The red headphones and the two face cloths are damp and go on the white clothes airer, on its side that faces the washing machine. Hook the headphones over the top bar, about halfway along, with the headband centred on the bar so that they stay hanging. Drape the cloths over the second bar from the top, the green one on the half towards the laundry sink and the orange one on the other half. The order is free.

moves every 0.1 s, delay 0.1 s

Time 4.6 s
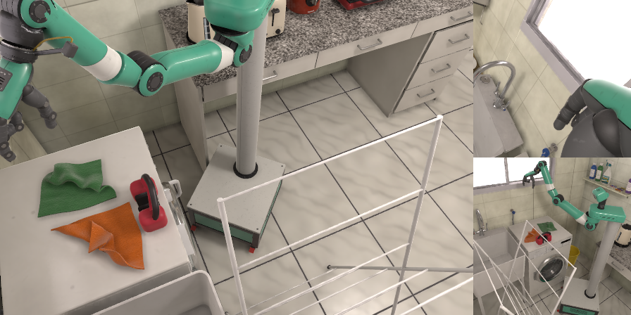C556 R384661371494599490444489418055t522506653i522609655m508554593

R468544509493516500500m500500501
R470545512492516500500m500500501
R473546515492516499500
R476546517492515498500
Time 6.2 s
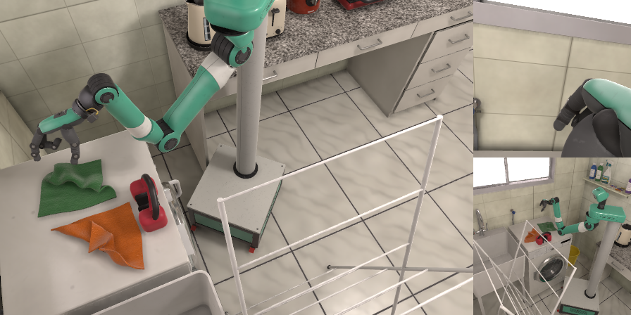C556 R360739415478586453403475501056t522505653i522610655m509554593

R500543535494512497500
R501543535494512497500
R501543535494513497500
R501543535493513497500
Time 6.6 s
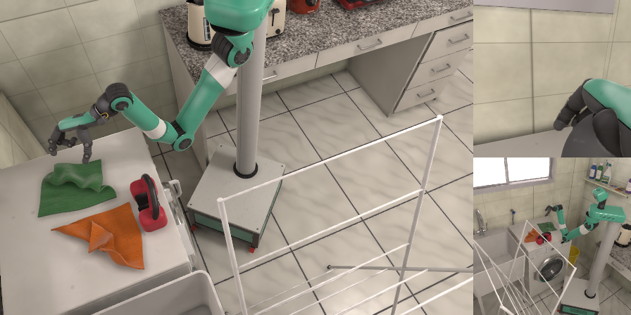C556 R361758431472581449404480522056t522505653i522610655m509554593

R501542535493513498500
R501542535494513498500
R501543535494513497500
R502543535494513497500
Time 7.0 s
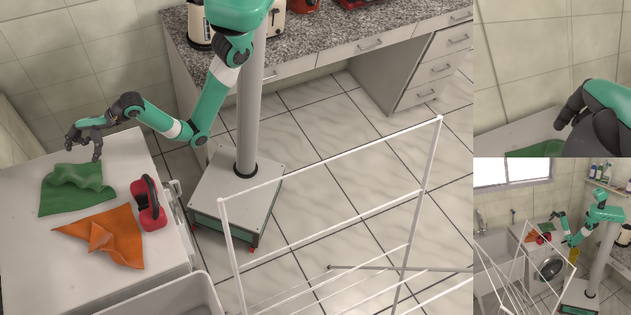C556 R361777446464577447410487542056t522505653i522610655m509554593

R502542535494513497500
R502542534493513498500
R502539533494512498500
R502536530495511498500
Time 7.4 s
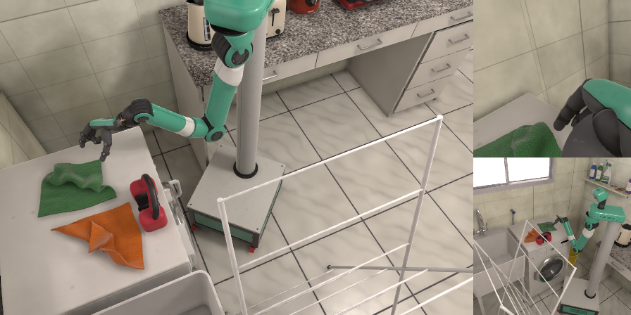C556 R362795461457573447420496559056t522505653i522610655m509554593

R501528522496509499500
R501518514497506499500
R501509508
hold
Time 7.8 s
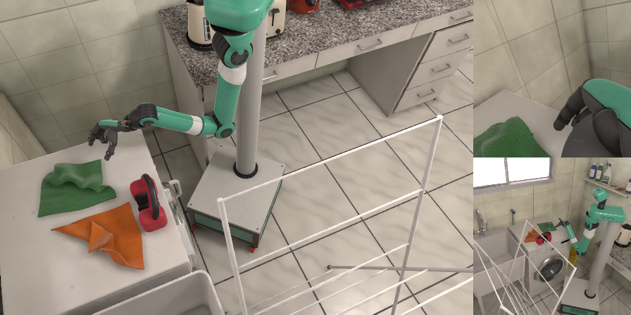C556 R362803469453570447425500567056t522505653i522610655m509554593

R500500500
hold
hold
R498502498
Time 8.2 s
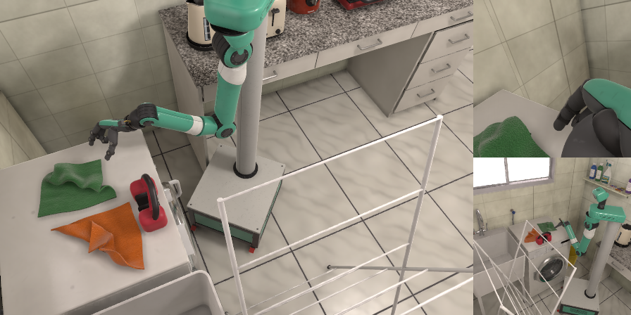C556 R362804469453571447425500567056t522505653i522610655m509554593

R495505496500499500500
R490510492500496500500
R485517488500494500500
R482521486500493500500
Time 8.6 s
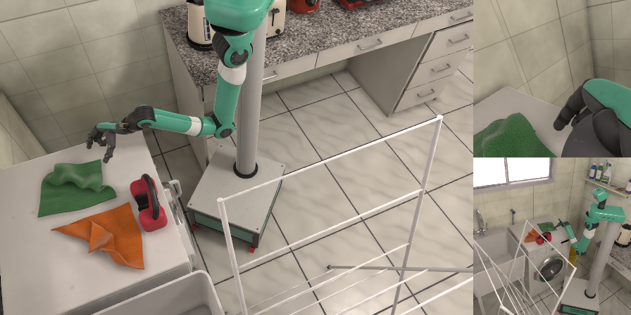C556 R358808465456571445422500563056t522505653i522610655m509554593

R483521486500493500500
R486518488500495500500
R490515491500497501500
R492513494499497501500
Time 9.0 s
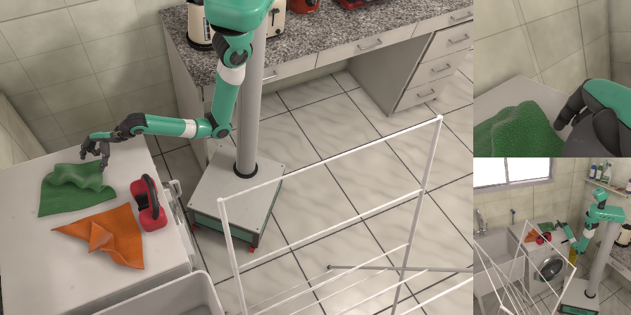C556 R352816460460571442417500556056t522505653i522610655m509554593

R494512495
R494511495500498500500
R495512494
R496512496500499500500
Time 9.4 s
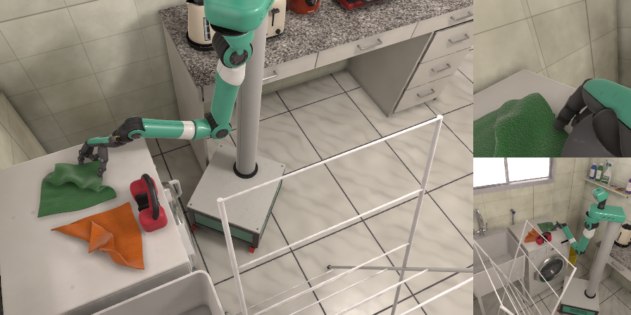C556 R349822457462571440415500553056t522505653i522610655m509554593

R497510497
R498508498
Rt497501500i499501500
R500507499t496502500
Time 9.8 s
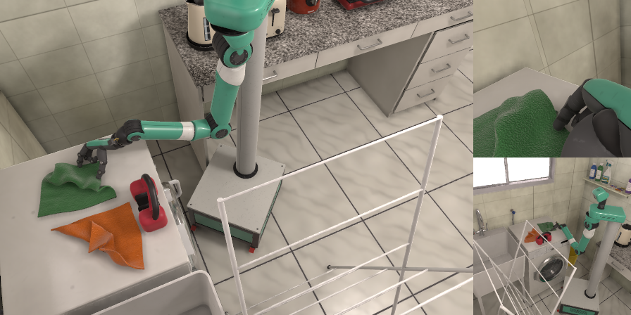C556 R348823457462570440415500553057t524505653i522610655m509554593

Ri498501500
Rt495502500
hold
R500506499t495503500
Rt497506500i499496500
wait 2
Rt498505500i500495500
Rt497505500
Rt497505500i499495500
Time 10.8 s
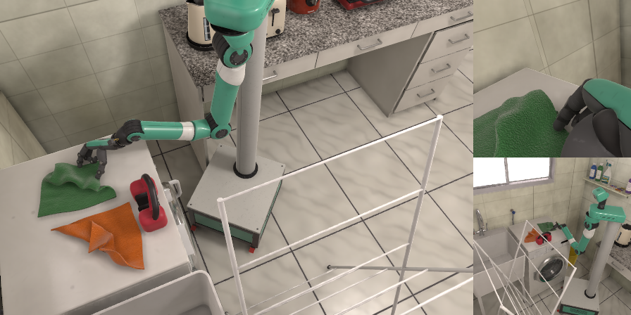C556 R348823456462570440415499553052t524508653i522608655m509554593

Rt497505500i499495500
Rt497505500i499495500
Rt497505500i499495500
Rt497505500i499495500
Ri499495500
Rt497504500i499495500
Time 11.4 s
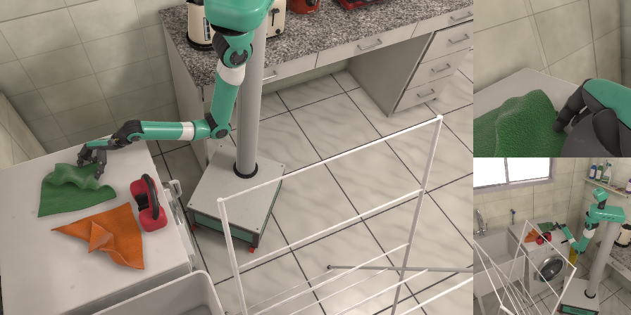C556 R348823456462570440415499553047t525512653i523605655m509554593

Rt497504500i499495500
hold
Rt496504500
Rt496504500i498495500
hold
Rt497499500
R501506500i499496500
hold
Ri499496500
Ri499496500
Ri499496500
Ri499496500
hold
Ri499500499
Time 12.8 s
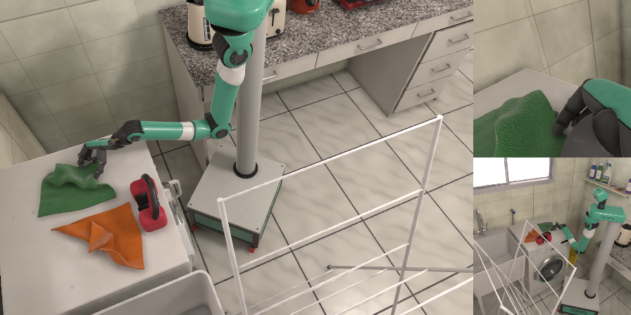C556 R348823457461570440415499553042t525514654i522600655m509554593

Rt497513498i500487498m500500497
Rt498526496i502475496m500499496
Rt499535493i503467493m500499496
Rt500530493i504472493m500500496
Rt499521494i503481494m500500496
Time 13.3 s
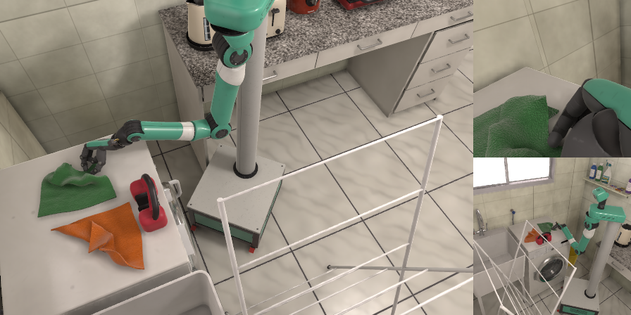C556 R348824456462570440415500553000t526547648i526567649m509554588

Rt499514496i502488497m500500496
Rt499512497i502489497m500500496
Rt499514496i502487496m500500496
Rt499516494i502484494m500500496
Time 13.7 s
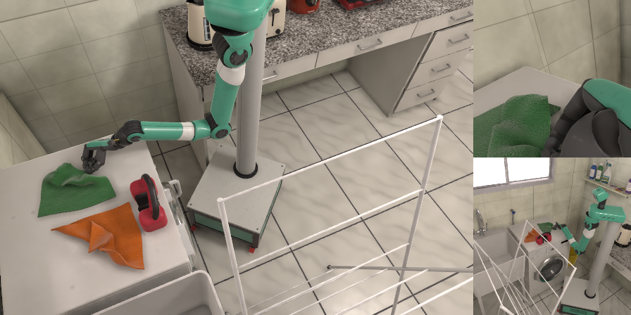C556 R348824456462570440415500553000t526551649i526565650m509554583

Rt499518493i503482493m500500497
Rt499519493i503481492m500501497
Ri504481492
Rt499520492i500479490m500502499
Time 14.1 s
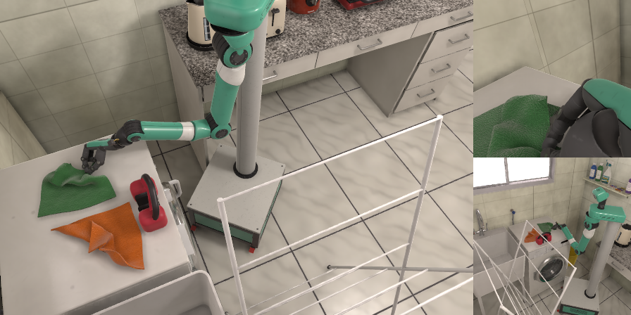C556 R348824456462570440415500553000t527551650i530565652m509555579

Rt498521491
Ri504478490
hold
Rt500522491
Ri503477489
R501504503
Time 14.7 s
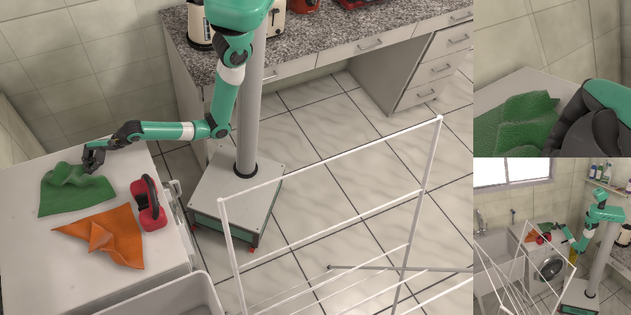C556 R348824456462570440415500553000t525551650i526565652m509556579

R503505508t500523490
R505505514i504476489
R506505519
R506505521t500524490
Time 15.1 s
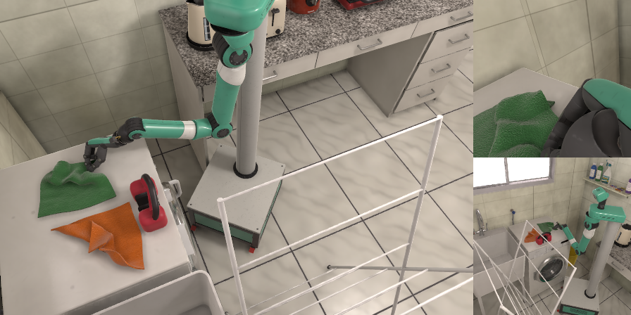C556 R350824461462570439415500553000t525550651i525564653m509556579

R506505522t500525489i505476488
R506505521t500526489
R506505521
R506505521
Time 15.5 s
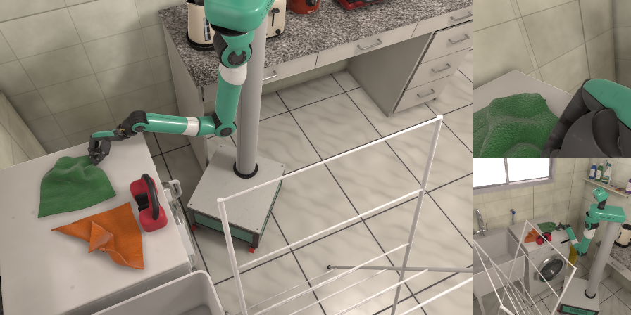C556 R352823470462570439415500553000t525550651i525564653m509556579

R507505521
R506506519
R505505516
R504505511
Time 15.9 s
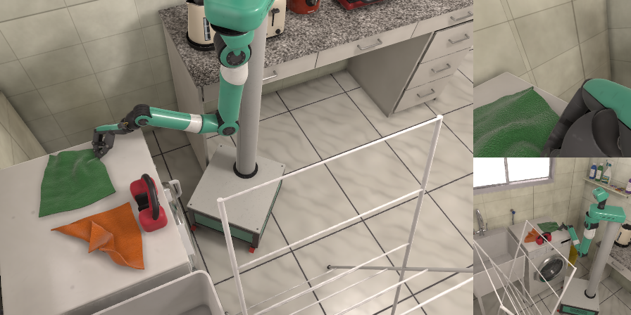C556 R354823478462570439415500553000t525550651i525564653m509556579

hold
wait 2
R501504501
R501500502
R501494502t500525489
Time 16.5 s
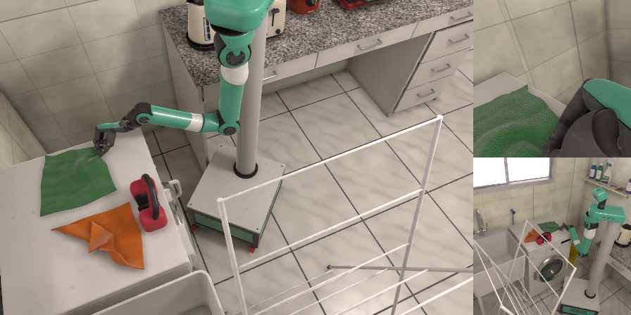C556 R355823479462570440415500553000t525550651i525564653m509556579

R501485503500501500500t499509497i502491496m500500502
R501478504500502500500t498479503i498522503m500499504
R502477506500503500500t497461502i496541502m500498512
R502478507500503500500t498458501i497537502m500500509
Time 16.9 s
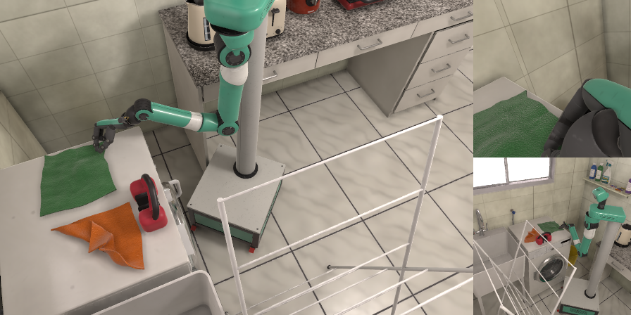C556 R355816481461570441416500555004t523541653i524575655m509555582

R502482507501503500500i498525499m500500507
R501487506501503500500t500489499i499511499m500500504
R501493503
hold
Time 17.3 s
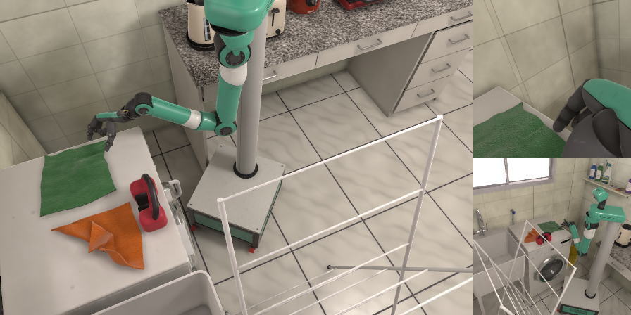C556 R356809484458571443419499559055t522506653i521609655m509554592

hold
hold
R496504498500501500500
R492508495
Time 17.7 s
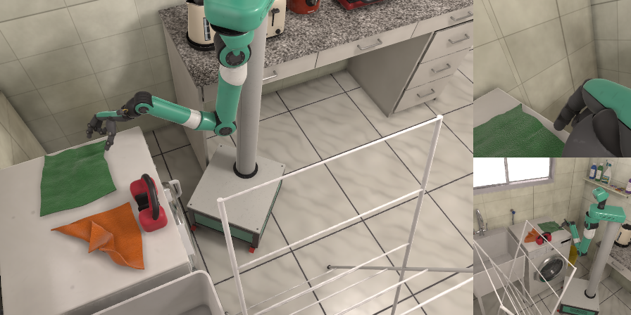C556 R355810483458571443419500559056t521506653i521610655m509554593

R488514492500501500500
R486518491499502500500
R488517492
R492514493500501500500
